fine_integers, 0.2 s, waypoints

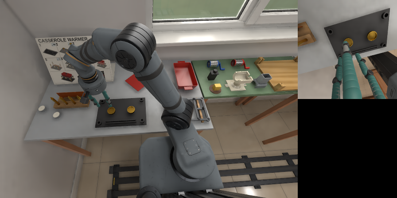R 372 376 931, 0 1 -100, 45 -89 -1, 56. Base. Head -4 58. Camera 9 160 1519, 53 -4 -85, -7 -100 0
37241,37552,93088,-30475,-7257,-59,5580,0,0,0,-711,10134

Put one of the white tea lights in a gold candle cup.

37146,37767,92983,-30508,-7288,-42,5580,-9,3310,0,-720,10135
